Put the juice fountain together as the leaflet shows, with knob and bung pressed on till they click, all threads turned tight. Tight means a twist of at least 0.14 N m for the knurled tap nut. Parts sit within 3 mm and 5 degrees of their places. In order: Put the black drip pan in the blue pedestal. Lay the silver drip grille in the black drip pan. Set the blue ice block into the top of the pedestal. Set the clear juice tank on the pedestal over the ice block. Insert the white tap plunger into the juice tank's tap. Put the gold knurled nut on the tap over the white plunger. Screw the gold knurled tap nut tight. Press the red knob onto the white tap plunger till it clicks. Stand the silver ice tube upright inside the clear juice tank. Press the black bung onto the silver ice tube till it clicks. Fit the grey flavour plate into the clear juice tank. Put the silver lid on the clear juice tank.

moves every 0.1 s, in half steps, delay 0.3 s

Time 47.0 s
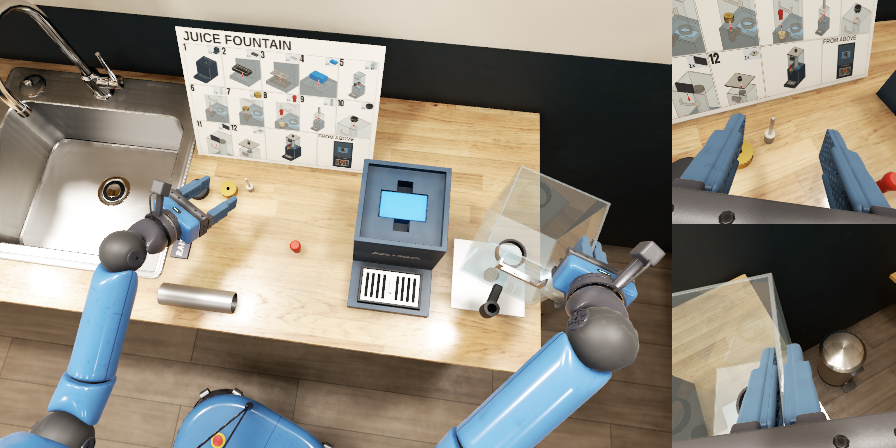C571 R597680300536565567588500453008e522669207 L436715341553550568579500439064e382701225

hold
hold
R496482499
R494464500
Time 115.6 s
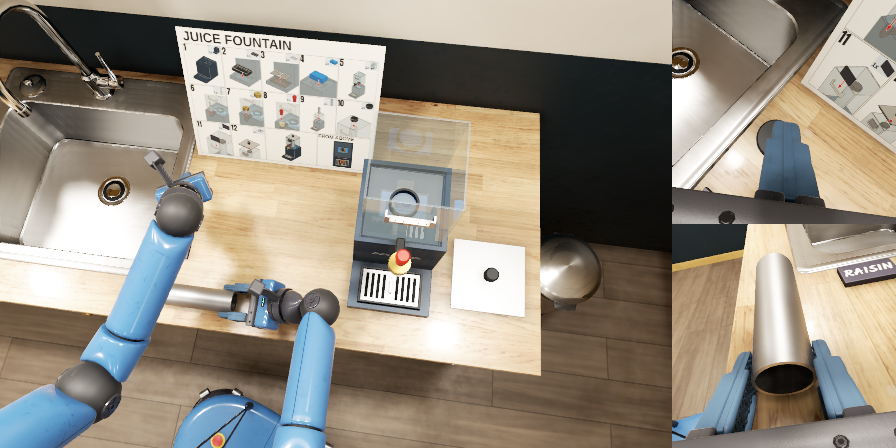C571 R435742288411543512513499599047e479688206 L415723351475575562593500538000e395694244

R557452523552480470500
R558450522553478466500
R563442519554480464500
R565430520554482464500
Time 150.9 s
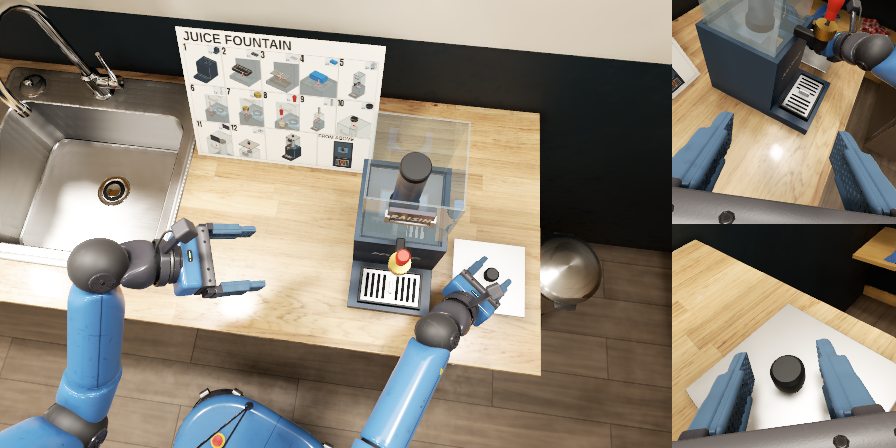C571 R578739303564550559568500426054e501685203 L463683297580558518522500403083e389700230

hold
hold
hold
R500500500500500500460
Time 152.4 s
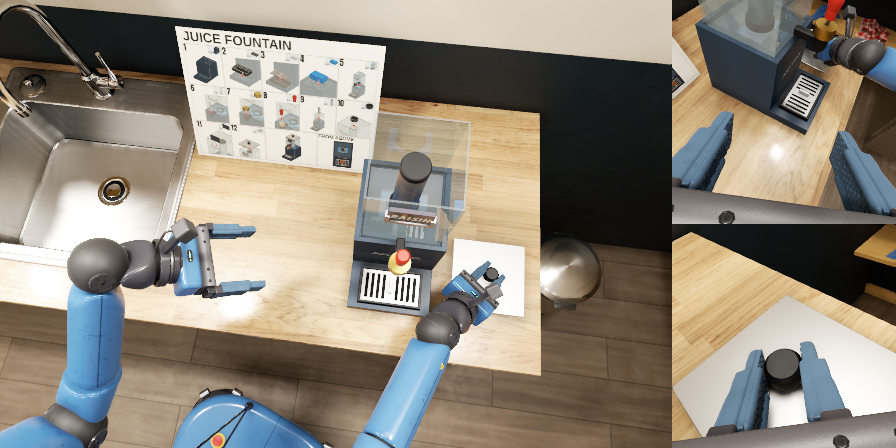C571 R578741303564550558567500426029e502684205 L463683297580558518522500403083e389700230

R512408502501508498500
R518388503501512498500
R522374504499514497500
R523368506498514499500
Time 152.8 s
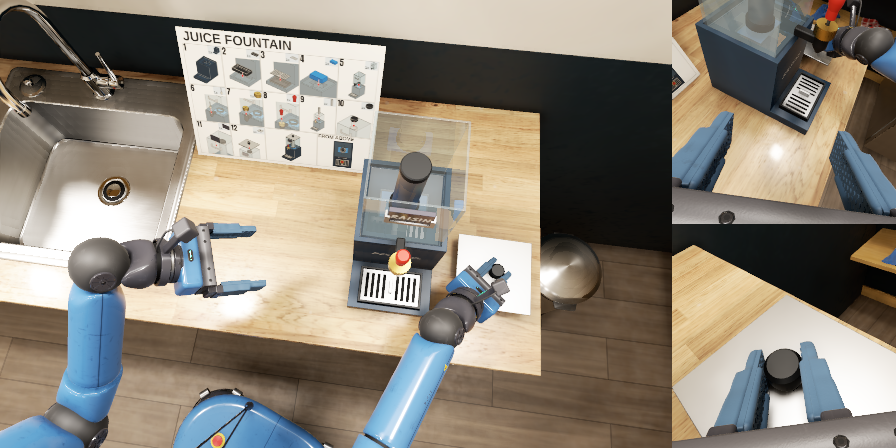C571 R580732303565550557566500425029e501685203 L463683297580558518522500403083e389700230

R521366508500512500500
R519364507501510498500
R512364509501508498500
R502364511501506498500
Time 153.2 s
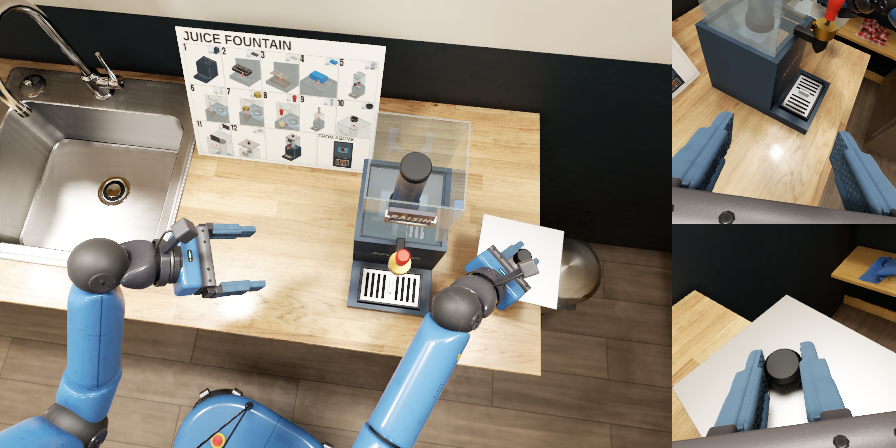C571 R584705304571550549558499418029e501683206 L463683297580557518522500403083e389699230

R489366513
R474370518
R457378525498498499500
R439390531498496499500
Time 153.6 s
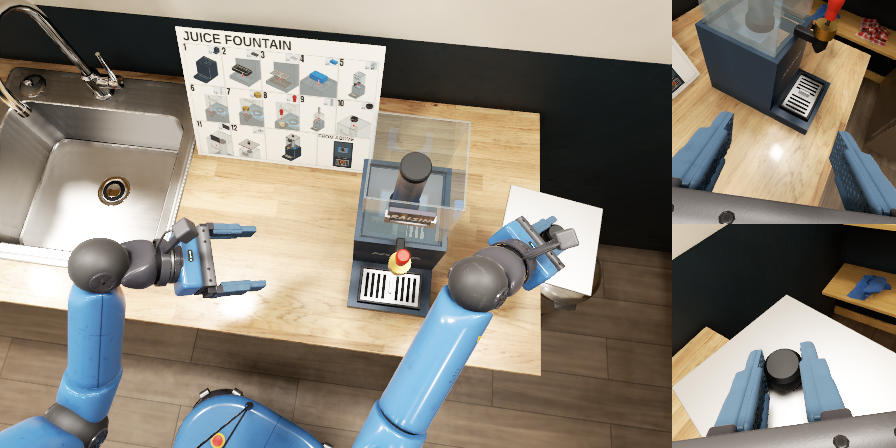C571 R585673307574550546554498416029e505673216 L463683297580558518522500403083e389700230

R420408537501494498500
R402426540501492498500
R388448542498490499500
R381466544498490499500
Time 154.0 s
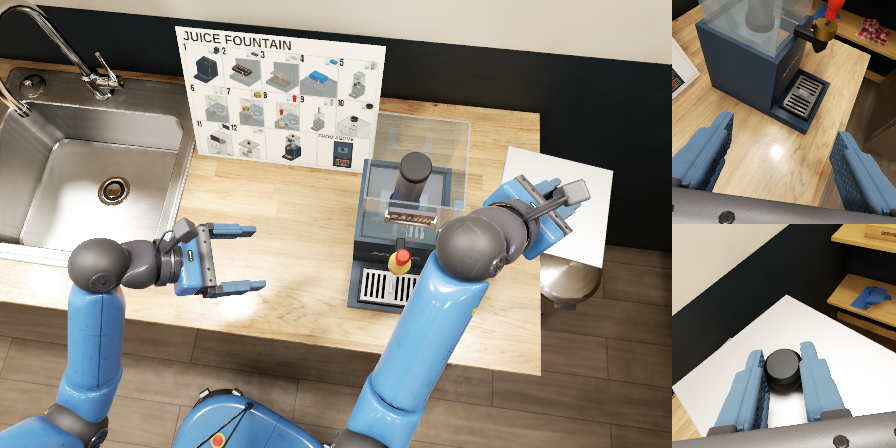C571 R572649314573550547556497417029e503664225 L463683297580558518522500403083e389699230

R380484543501490498500
R380498543501488498500
R397512536500490500500
R426522526500492500500
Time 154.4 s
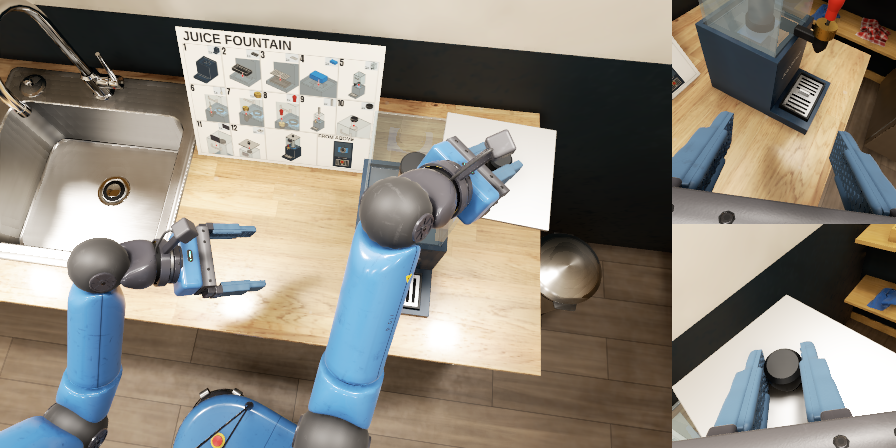C571 R550641322570550551561496421029e494661230 L463683297580558518522500403083e389700230

R457524514
R482520504500498500500
R496512500
R501504498
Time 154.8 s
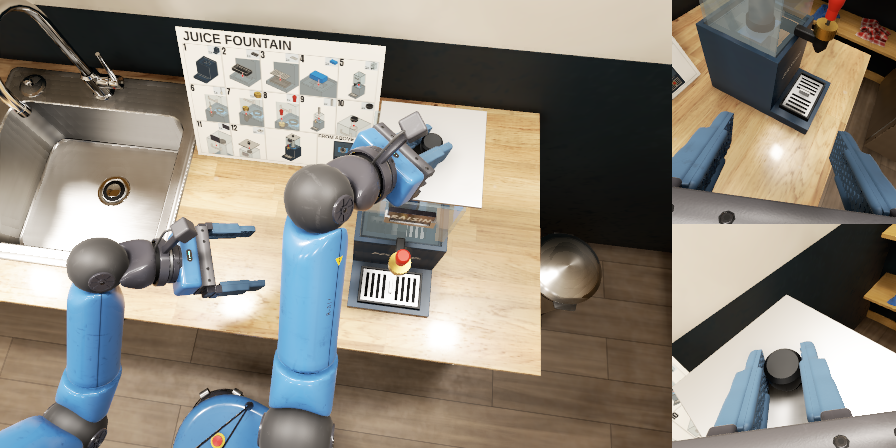C571 R529645329566550556566496425029e482663232 L463683297580557518522500403083e389700230

hold
hold
hold
hold
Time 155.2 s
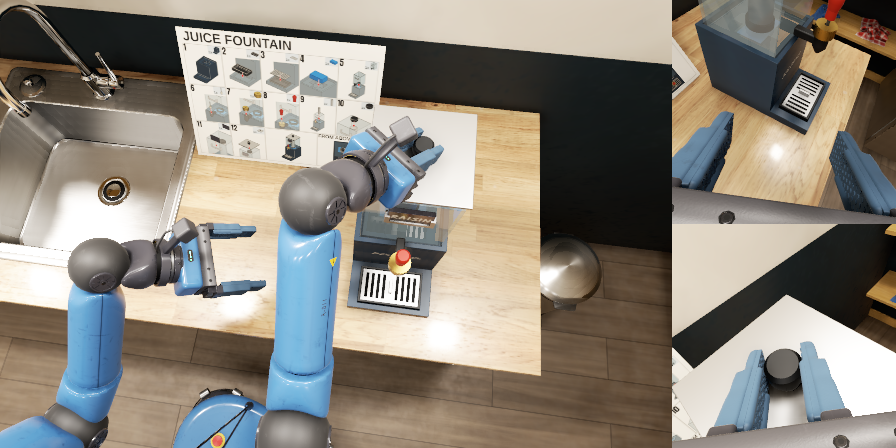C571 R529648329566550556567496425029e482664231 L463683297580558518522500403083e389699230

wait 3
R499498497
R501504498
R500508500
R499506502
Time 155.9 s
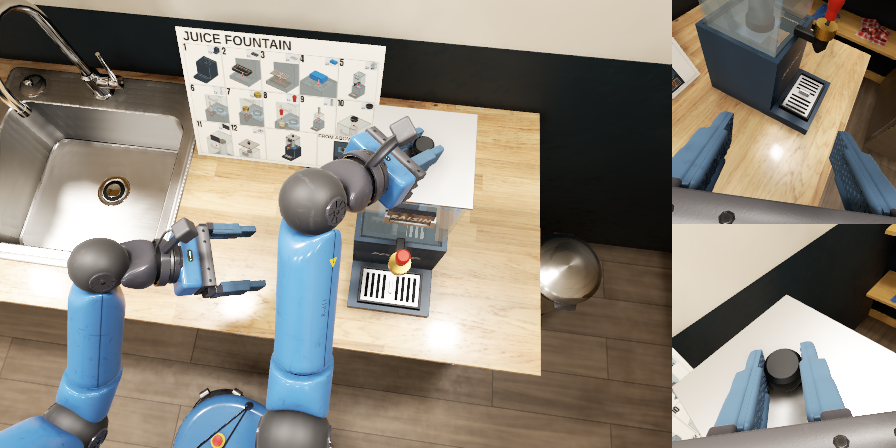C571 R529647329566550556567496425029e482664231 L463683297580558518522500403083e389700230

R496502505500498500500
R494500504501498503500
R496502500505500504500
R499506497507500505500
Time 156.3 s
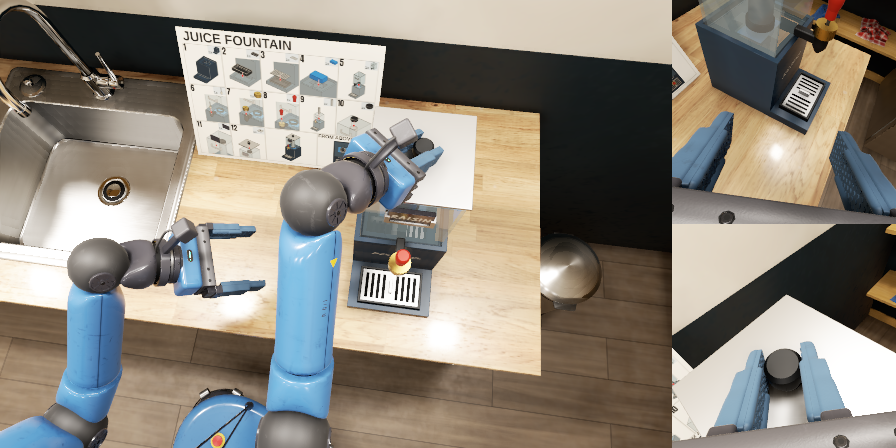C571 R529649330566550556567496425029e482664231 L463683297580558518522500403083e389700230

R501508496
R501508496
hold
hold
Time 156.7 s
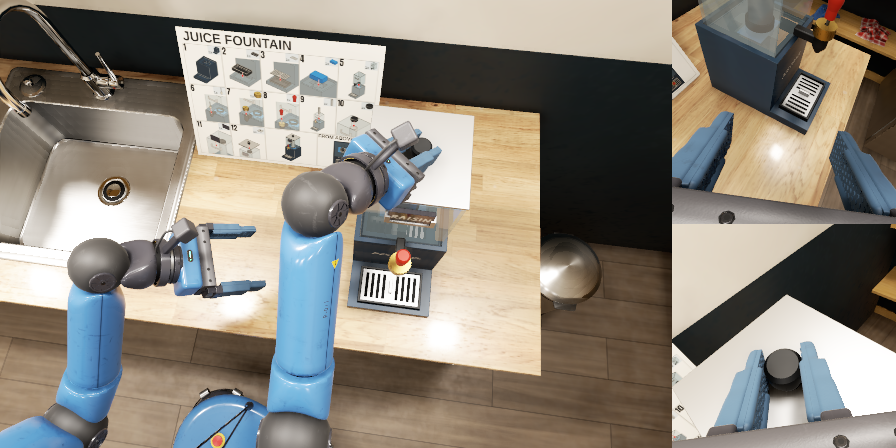C571 R529651330564550558567500426029e482665230 L463683297580558518522500403083e389700230

hold
R501498498
hold
hold
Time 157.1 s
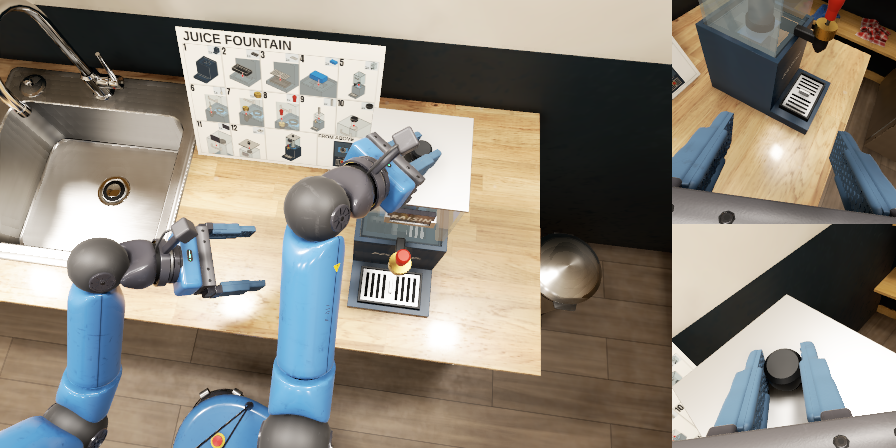C571 R529651330564550558567500426029e482666229 L463683297580557518522500403083e389699230

R501500498
hold
hold
R501500498500500500517
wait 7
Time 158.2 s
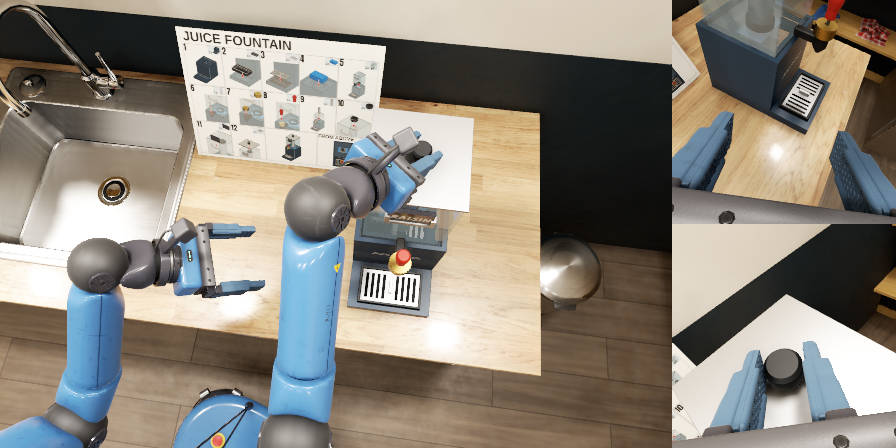C571 R529652330564550558567500426040e483666229 L463683297580557518522500403083e389700230

hold
hold
hold
R497500501
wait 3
R498494495
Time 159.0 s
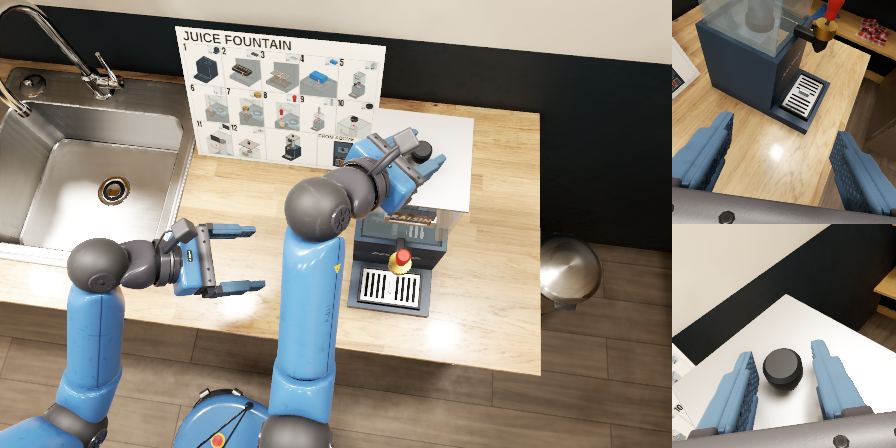C571 R529652330564550558567500426046e482666229 L463683297580557518522500403083e389700230

R491488490
R481480482
R474472471
R465466455
R462464437
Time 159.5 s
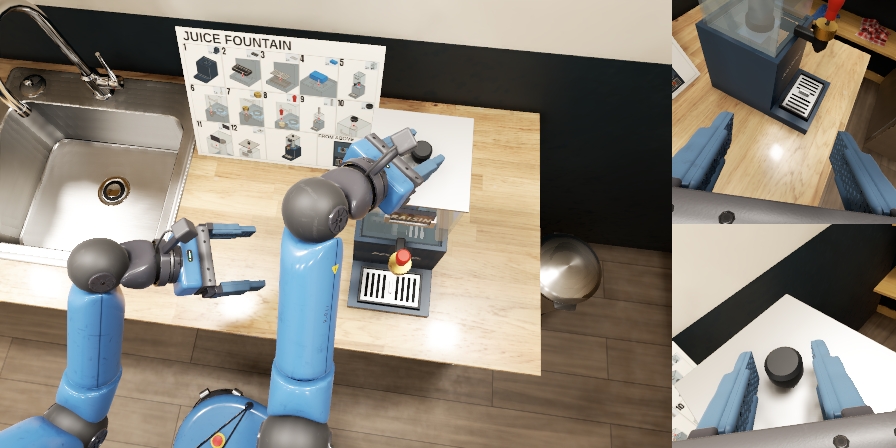C571 R528650329564550558567500426046e481667229 L463683297580558518522500403083e389700230

R463470416
R467478400
R476488399
R482494410
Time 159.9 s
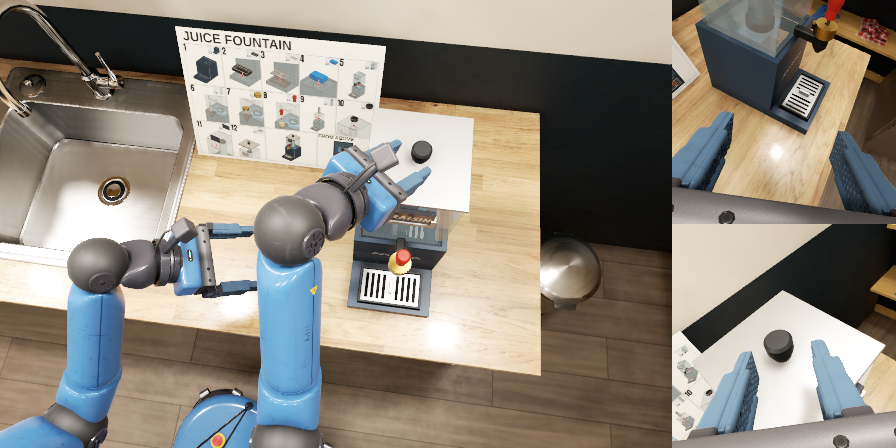C571 R521644319564550558567500426046e479669227 L463683297580557518522500403083e389700230

R488498436
R493500461
R497500484
hold
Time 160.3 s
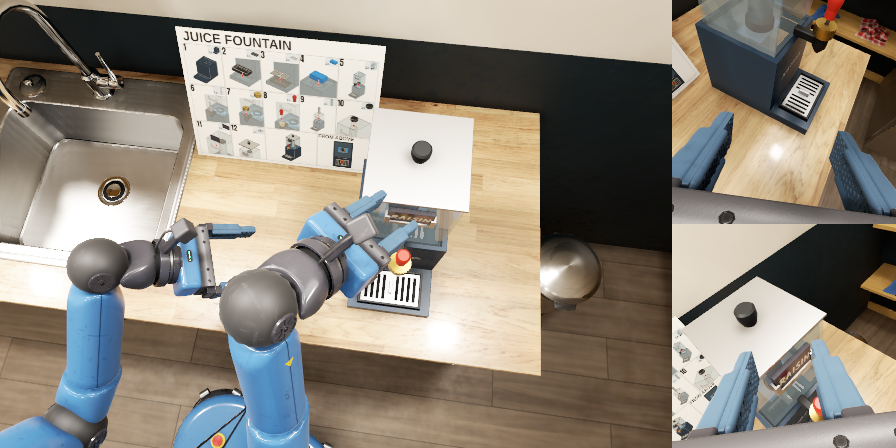C571 R515640297564550559568500426046e475679219 L463683297580557518522500403083e389699230

hold
hold
R501500498
hold
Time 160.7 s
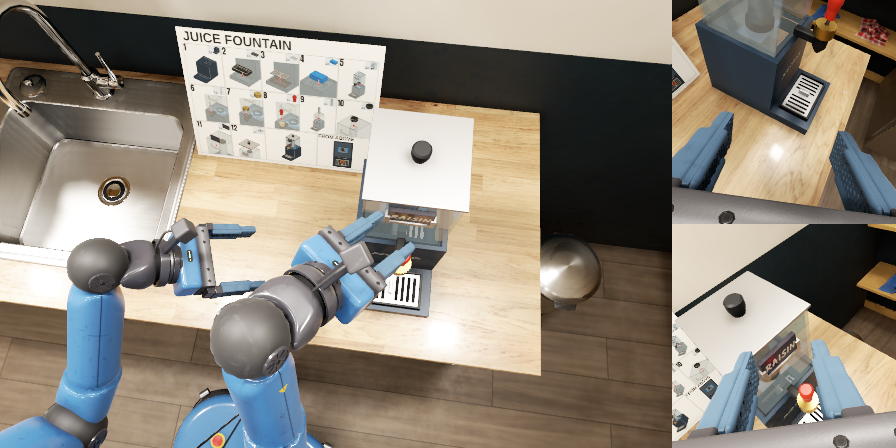C571 R514640294564550558567500426046e475679218 L463683297580557518522500403083e389699230

R501500498
R501500498
hold
hold
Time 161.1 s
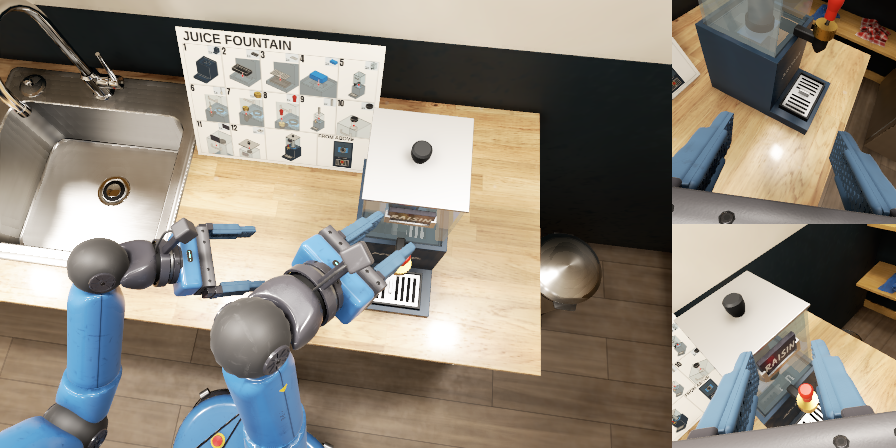C571 R515640293564550558567500426046e475679218 L463683297580557518522500403083e389700230

hold
hold
hold
hold
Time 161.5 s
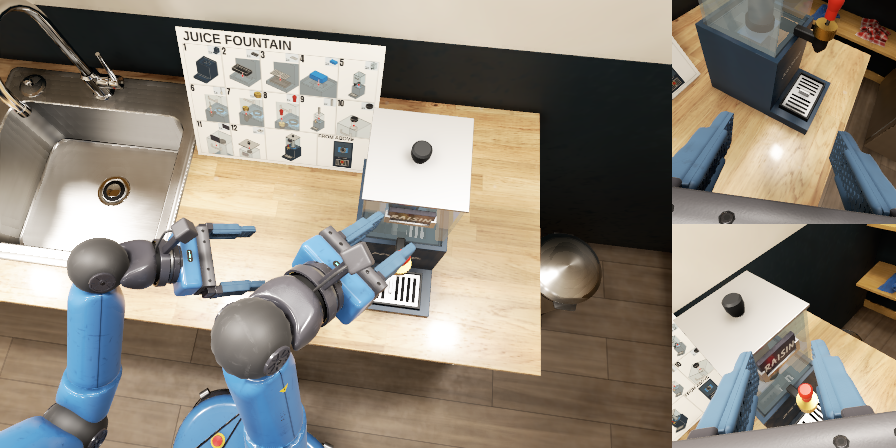C571 R515640293564550558567500426046e475680218 L463683297580557518522500403083e389700230

hold
hold
hold
hold
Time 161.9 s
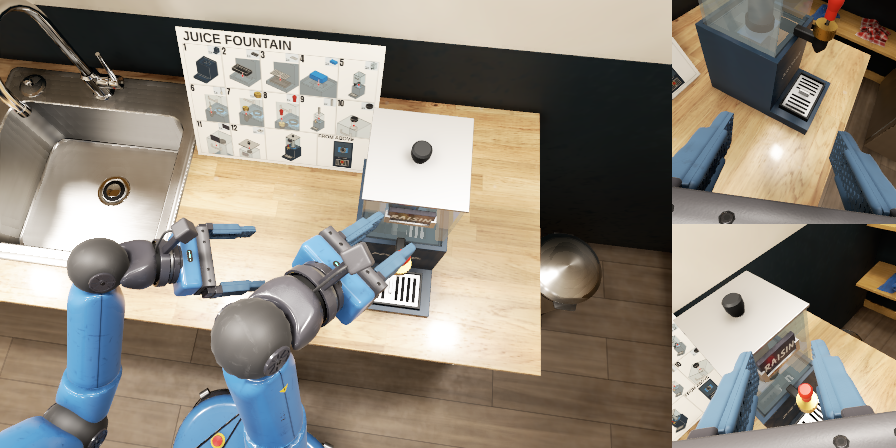C571 R515640293564550558567500426046e475680218 L463683297580557518522500403083e389700230

done
